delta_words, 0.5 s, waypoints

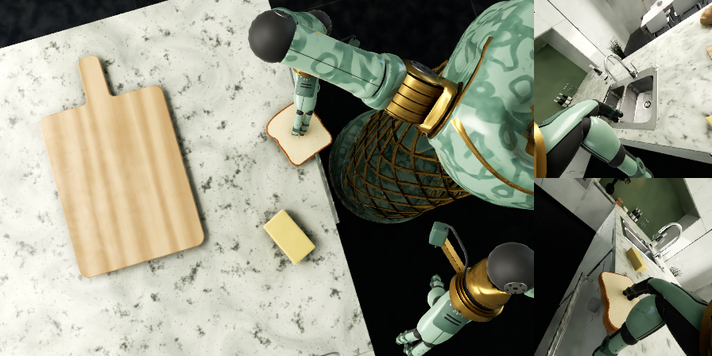R 77 1136 207, -2 100 -10, -19 -10 -98, 81, tips 13 -10 103, 18 89 104, 3 90 105. L 218 809 -142, 0 100 0, 48 0 88, 81, tips 13 10 103, 18 -89 104, 3 -89 105. Camera 2053, 0 100 6, 100 0 0

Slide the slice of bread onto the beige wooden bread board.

R right 3 up 17 near 3 tipaway 0t500500500i500500500m500500500 L right 0 tipaway 0
